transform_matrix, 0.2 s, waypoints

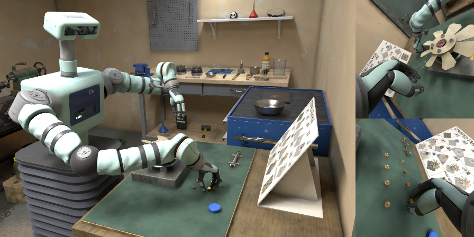R 636 -65 28, 0 0 -100, 71 70 0, 19, tips 13 23 105, 20 55 105, 5 55 105. L 431 172 194, 0 0 -100, -82 57 0, 16, tips 12 -25 104, 20 -53 105, 6 -54 105. Base. Camera 885 -912 583, -37 87 -32, 93 37 -4
right matrix: -0.703 0.712 0.004 0.636 0.712 0.703 -0.002 -0.065 -0.004 0.001 -1.000 0.028; gripper: 0.019; thumb: 0.013 0.023 0.105; index: 0.020 0.055 0.105; middle: 0.005 0.055 0.105
left matrix: -0.575 -0.818 -0.002 0.431 -0.818 0.575 0.001 0.172 0.000 0.002 -1.000 0.194; gripper: 0.016; thumb: 0.012 -0.025 0.104; index: 0.020 -0.053 0.105; middle: 0.006 -0.054 0.105
base: 0.000 0.000 0.000

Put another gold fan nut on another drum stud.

right matrix: -0.703 0.711 0.004 0.636 0.711 0.703 -0.003 -0.065 -0.004 0.001 -1.000 0.028; gripper: 0.012; thumb: 0.013 0.028 0.105; index: 0.020 0.049 0.105; middle: 0.005 0.050 0.105
